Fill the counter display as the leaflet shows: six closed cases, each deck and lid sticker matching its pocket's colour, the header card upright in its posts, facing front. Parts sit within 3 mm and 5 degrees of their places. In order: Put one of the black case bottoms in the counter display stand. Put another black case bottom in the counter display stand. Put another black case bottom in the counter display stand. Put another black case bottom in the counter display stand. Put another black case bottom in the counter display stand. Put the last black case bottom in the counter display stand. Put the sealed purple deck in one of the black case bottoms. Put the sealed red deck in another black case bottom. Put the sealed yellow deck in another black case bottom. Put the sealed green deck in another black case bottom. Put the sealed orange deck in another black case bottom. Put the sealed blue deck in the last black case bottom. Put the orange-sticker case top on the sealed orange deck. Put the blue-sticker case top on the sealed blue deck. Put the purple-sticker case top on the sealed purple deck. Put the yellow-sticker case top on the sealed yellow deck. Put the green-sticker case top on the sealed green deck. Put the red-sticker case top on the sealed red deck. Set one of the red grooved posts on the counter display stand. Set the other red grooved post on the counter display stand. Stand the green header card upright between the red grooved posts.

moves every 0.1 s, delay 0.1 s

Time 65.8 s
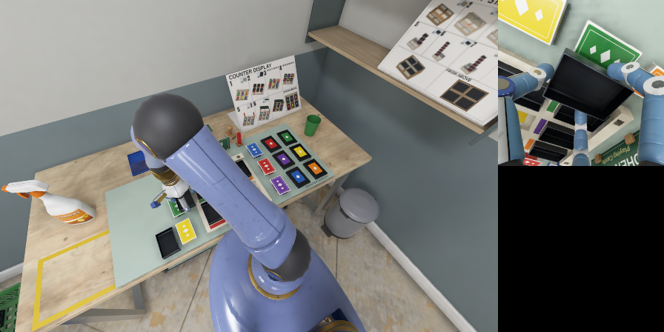C554 R446674339503600500452501588072t500456646i538521646m461522647e475546304

R552500501
R552500501
R552500502500500498500
R551499502
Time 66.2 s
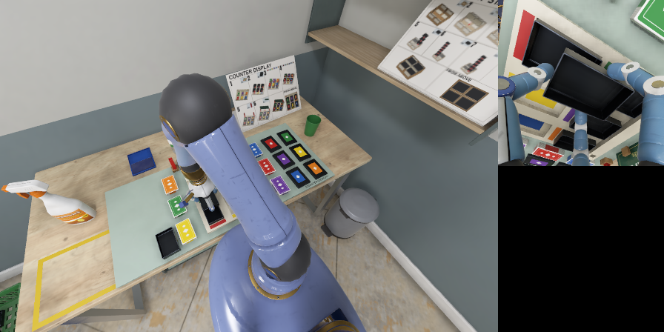C554 R466674340504600501452502588072t500456646i538521646m461522647e486541305

R549500501
R541502501
R531505501499500498500
R519509500i495499499m504497499
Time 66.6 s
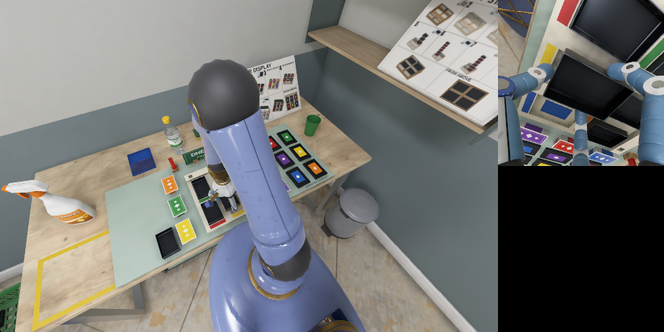C553 R485675340506600500452503588072t500456646i538521646m461522647e494538308

R510512500
R504509500
hold
hold
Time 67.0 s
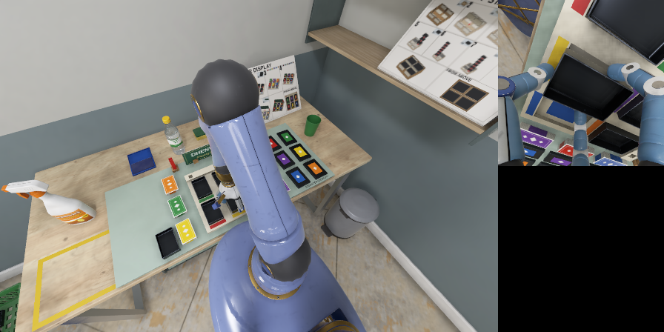C554 R487678340507600500452503588072t500456646i537522646m461522646e493540312

hold
R498501501500500499500
R497501502499500499500
R498502502499500499500i496497500m505498500
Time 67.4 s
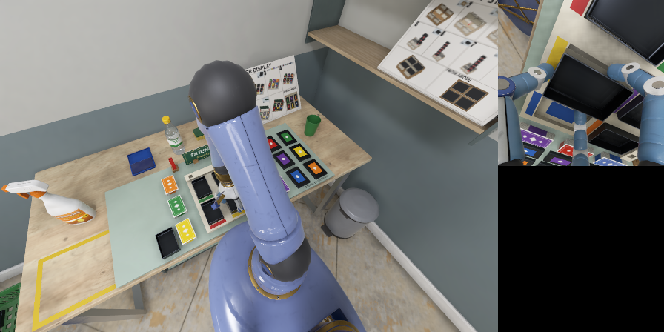C554 R486679341508600499452505588072t500456646i537522646m461522646e492541312

R500502501
R500502500
R500503500
R500503500
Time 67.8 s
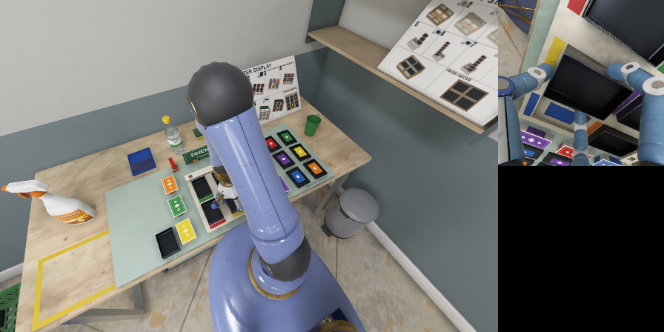C553 R486680341508600499452505588072t500456646i538521647m461522647e491542313

hold
R499500500
R498501500
R497501501
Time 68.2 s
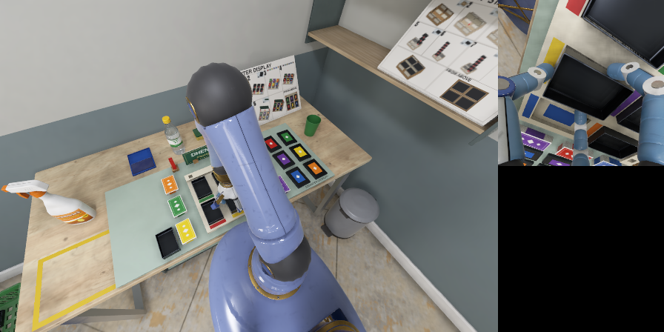C554 R486681341508600499452505588072t500456646i538521647m461522647e490542313

hold
R499501501500500502500
R500502500500500504500
R501502500501500505500t500504499i497499499m506500499
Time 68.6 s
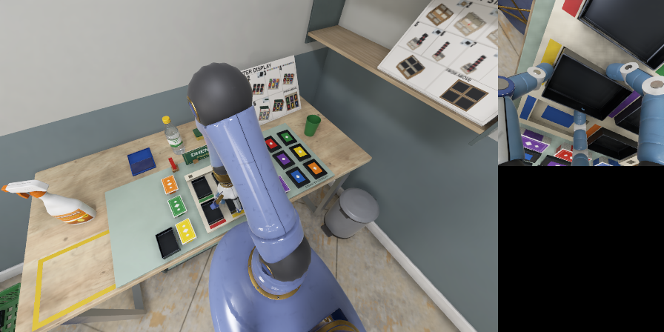C554 R485681341505600499452504588072t500455646i537520647m460521647e492542315

R502502500501500504500
R502502499
R501502499500500501500t500503500m504499500
Rt500501500i499499500m501499500
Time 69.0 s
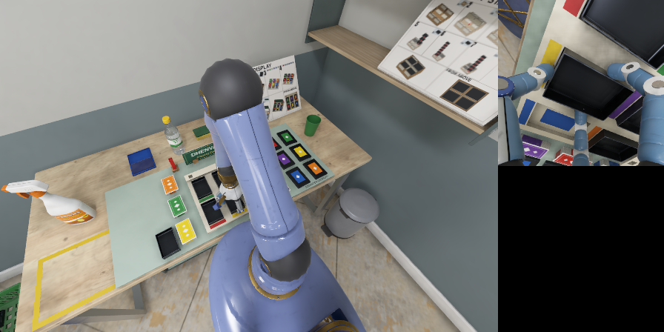C554 R486682341501600500452501588072t500456646i537521646m461522647e495542317

R501501500t500499500i500499500m499499500
Rt500498500i501500500m498500500
Rt500497500i502501500m498501500
Rt500497500i503501500m497501500
Rt500495500i507504500m495503500
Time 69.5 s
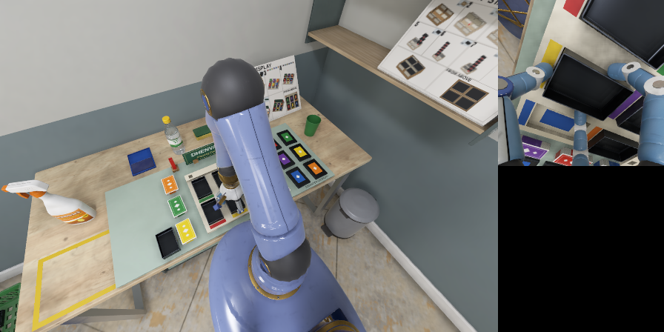C553 R486682341501600500452501588076t500453646i539522646m459522646e495542317

Ri507504500m494504500
Ri507505500m494504500
Ri506504501m496504500
hold
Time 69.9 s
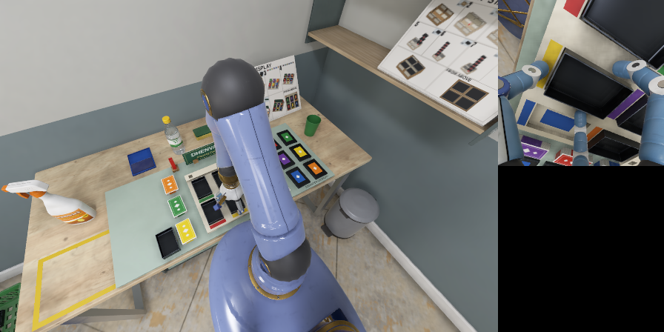C553 R486682341501600500452501588086t500450646i544525646m455525646e495542317

hold
Rm502499500
hold
Ri501501500
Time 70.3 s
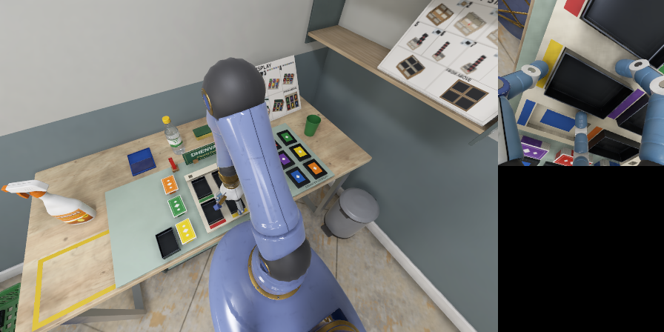C553 R486682341501600500452501588088t500449646i546526646m455526646e496542317

R500500500
R499492500i501501500m501499500
R498484499t500502500i498499500m502498500
R493486494t500503500i497498500m503498500
R486492490t500505500i493496500m506497500
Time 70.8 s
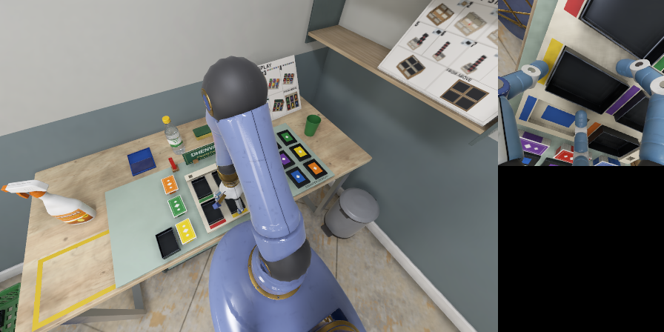C553 R485677340501600500452501588085t500451646i545526646m456525646e496539312

R475497483500499500500t500501500i497498500m502499500
R467500477
R461500473500499500500
R459500471500498500500
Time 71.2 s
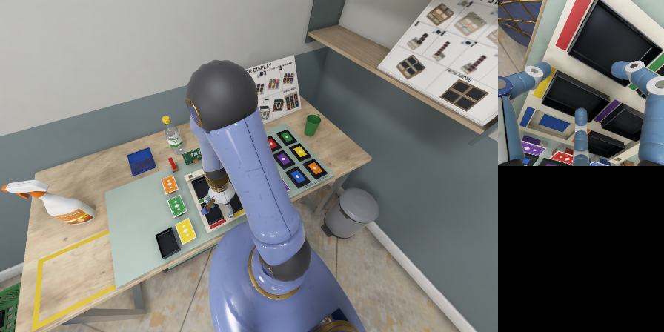C553 R473677332501600500451501587079t500452646i541524646m459524646e488539304

R458500471
R458500471500499501500
R459500471500499501500
R458500471499498501500
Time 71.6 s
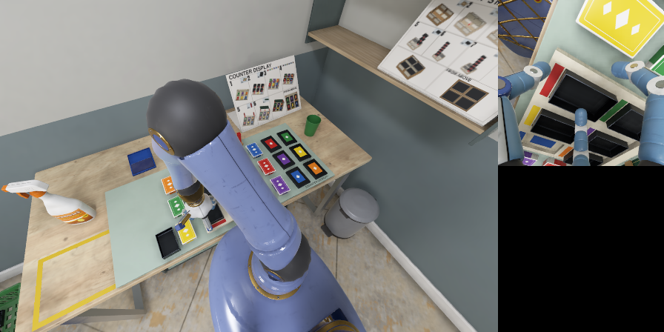C554 R452677317501600501449500586080t500452646i542524646m459524646e479541295

R458499471
R459500472500499501500
R462500474
R467500477500499501500
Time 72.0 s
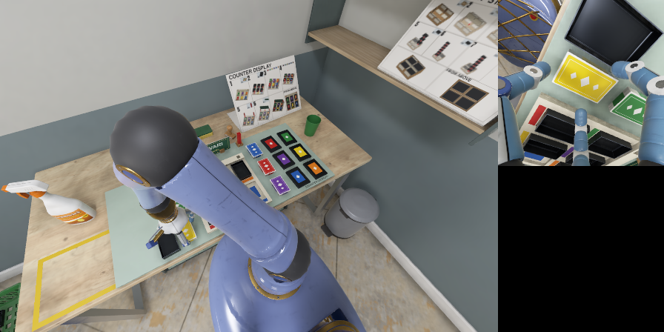C554 R436677306501600501447500585080t500452646i542524646m459524646e471544286

R477502484
R487503491
R494502496500499500500
hold
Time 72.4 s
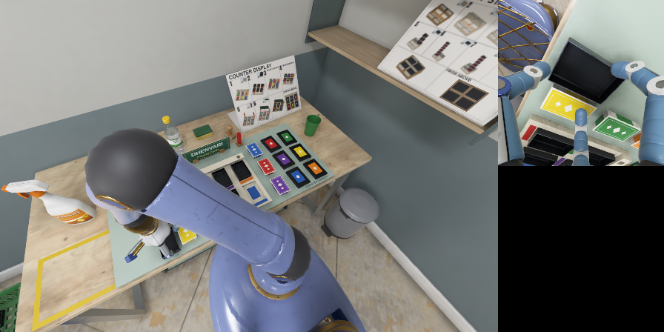C554 R427678300501600501446500584080t500452646i542524646m459524646e467546283

hold
hold
R499502499499501502500
R498505498499502504500
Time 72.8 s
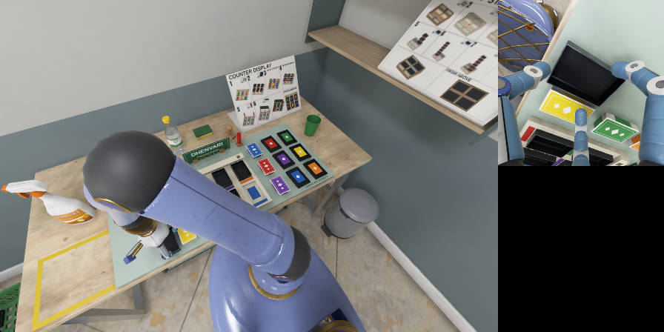C553 R426678299500600500447500585080t500452646i542524646m459524646e467546284

R498509499499502503500
R499511499
R500510499
R500509500500500501500
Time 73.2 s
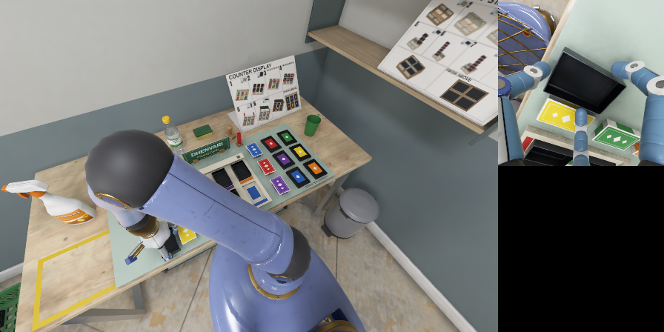C554 R426682299497600500448499586080t500452646i542524646m458524646e465549285

hold
hold
Rm498501500
Rt500506500i495497500m505497500
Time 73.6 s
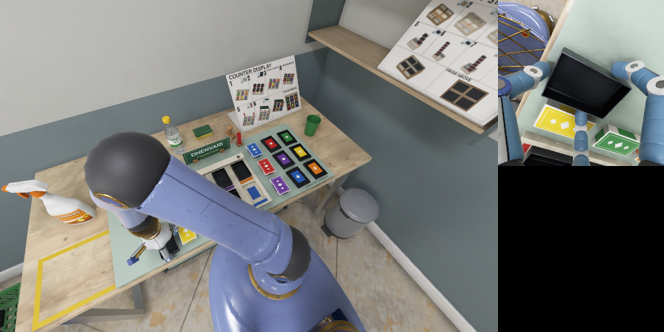C553 R426684299496600500448499585079t500452646i542524646m459524646e464549286

Rt500511500i490495500m509495500
Rt500503500i496498500m504497500
Rt500502499i495497499m505497499
Rt500502499
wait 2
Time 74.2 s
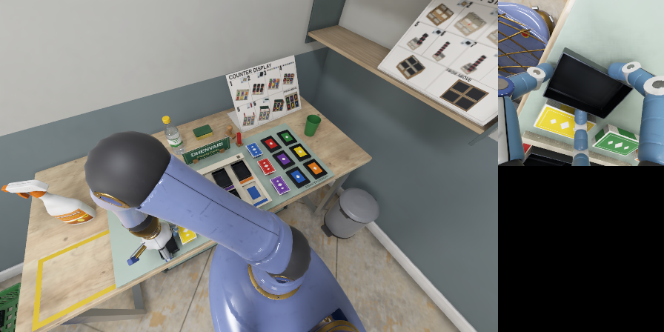C553 R426684299496600499448499586072t500456646i538522646m462522646e464549286

R500499500
R500496500
R502487501
R504479502
R510479506
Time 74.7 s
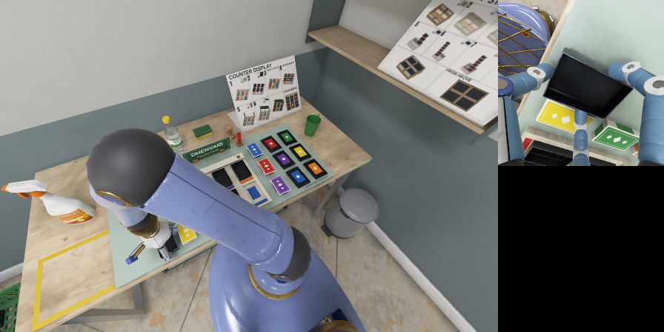C553 R426678299496600499448499586072t500456646i538522646m462522646e468546285

R516483510500501499500
R525490516
R532496521500500499500
R538499525500500498500
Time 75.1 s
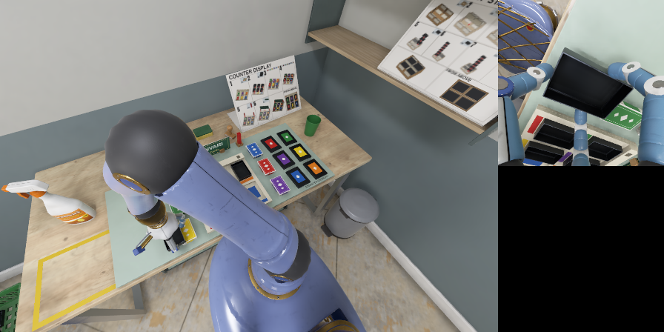C553 R437674306497600499449499586072t500456646i538522646m462522646e476541288

R540500526500501498500
R541500526500501498500
R542500526
R542500527501501498500
